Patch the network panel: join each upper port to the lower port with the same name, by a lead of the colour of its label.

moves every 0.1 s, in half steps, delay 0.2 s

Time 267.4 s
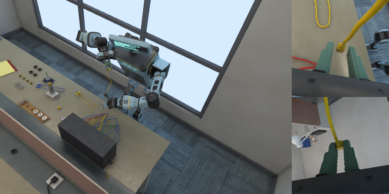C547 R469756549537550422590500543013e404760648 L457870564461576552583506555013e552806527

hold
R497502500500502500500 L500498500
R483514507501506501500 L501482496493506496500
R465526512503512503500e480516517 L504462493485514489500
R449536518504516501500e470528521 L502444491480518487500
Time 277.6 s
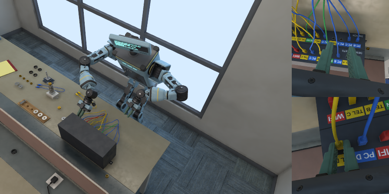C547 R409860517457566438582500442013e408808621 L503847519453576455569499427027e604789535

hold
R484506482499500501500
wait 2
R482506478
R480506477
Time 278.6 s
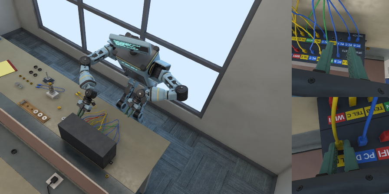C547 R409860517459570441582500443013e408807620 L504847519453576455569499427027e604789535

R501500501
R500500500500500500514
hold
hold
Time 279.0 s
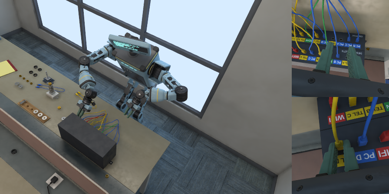C547 R409860517459570441582500443013e408806621 L503848518453576455569499427027e604789535

hold
R501498501 L497500503500502500500
R511482515 L485504519501510499500
R519464530 L469512537503520497500
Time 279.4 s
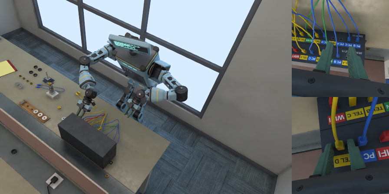C547 R409860517459570441582500443027e408806621 L503848518453576455568499427027e604789535

R522454550 L456516555503528497500e461488486
R520452567 L447518565503532497500e451488483
R513460584501496499500 L443520572503534497500e441492482
R502472596503494497500 L439522577503536497500e430494482
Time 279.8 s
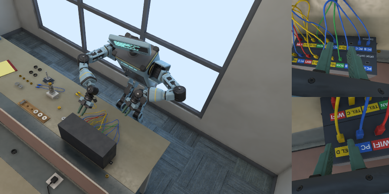C547 R413852525459570441582500443027e402800628 L496850528448578465555499417027e595787532

R491482602504492496500 L437522578501538496500e426492484
R484492604506490497500 L439522580501538496500e423492487
R478500604506490497500 L439522580501536496500e417496490
R474502603506490497500 L439522577501536496500e412494496
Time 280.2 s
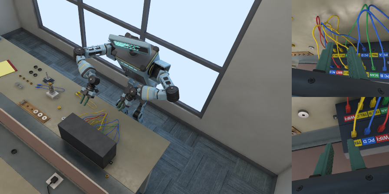C547 R413846546463571440585499447027e390796646 L482856544443580481530499405027e579786529

R474506603506490497500 L440524578501536496500e411498500
R474506603506490497500 L440522578501536496500e412502504
R475506596506490497500 L440522578501536496500e409502512
R479506586506490497500 L442522577500536497500e407500519
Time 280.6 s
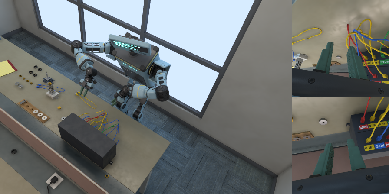C547 R407847569469574440589500454027e383796670 L468860562443582498503499400027e559785529

R482504570504492498500 L442522577500536497500e406500526
R487502553503494500500 L443522575498536496500e411498530
R493502529 L443522575498536496500
R498500509501498499500 L443520575500536497500
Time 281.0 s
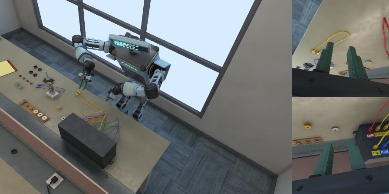C547 R403848587474576440592500460027e382798689 L455866579447584513475499403027e538785534

L447522571500534497500
L451518563498532496500
L460514553497530497500e446522532
L471512541499526499500e462520525
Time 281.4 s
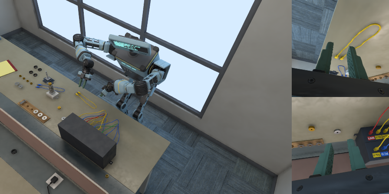C547 R402848589475577441592500461027e383798691 L443870595455586525450500413027e521789542

L486506522499514499500e481514512
L496502504e494506503
Le501502499
hold
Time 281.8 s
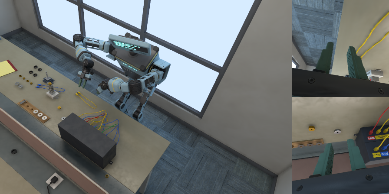C547 R402848589475577441592500461027e383798691 L438872603461587530438500422027e516792546

hold
B502497500
B504491500
B507485500
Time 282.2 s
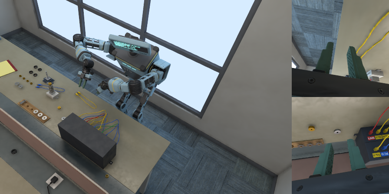C547 R402848589475577441592500461027e382798691 L438872603461587530438500422027e516792546

B509479500
B512474501
B513470501
B515468500
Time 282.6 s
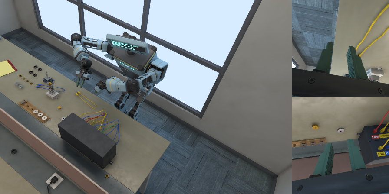C547 R393848590475577441592500461027e373798693 L428872604461587530438499421027e506792547

B515466500
B515466501
B515467501
B515468500
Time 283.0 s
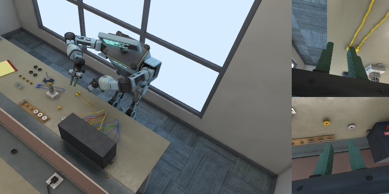C547 R378848593476577441592500462027e357798695 L414872607461587530438500421027e491792550

L500500500 B513471500
B511476500
B509481500
B507486500
